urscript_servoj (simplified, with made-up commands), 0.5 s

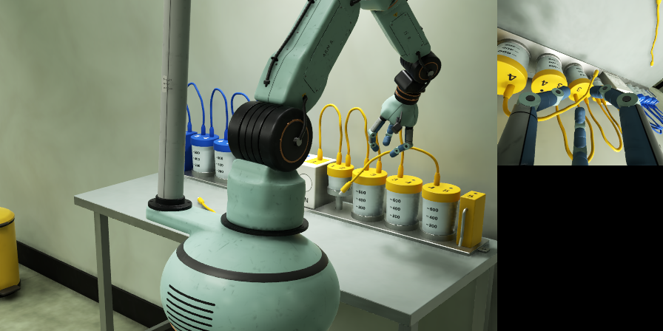R joints 2 29 98 35 45 -114, 553 85 245, 15 40 -90, 1 91 41, 35, tips 0 -26 146, 22 13 147, -22 13 147. Torso joints 315. Base. Camera -970 -802 676, 72 64 -27, 67 -75 0
servoj([0.0315, 0.5117, 1.7025, 0.6130, 0.7931, -1.9890])
rq_move(192)
set_thumb([0.000, -0.026, 0.146])
set_index([0.022, 0.013, 0.147])
set_middle([-0.022, 0.013, 0.147])
set_torso([0.315])
set_base([0.000, 0.000, 0.0000])

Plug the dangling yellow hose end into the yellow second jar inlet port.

servoj([-0.1795, 0.5142, 1.9127, 0.6717, 0.3927, -1.9801])
set_thumb([0.000, -0.025, 0.146])
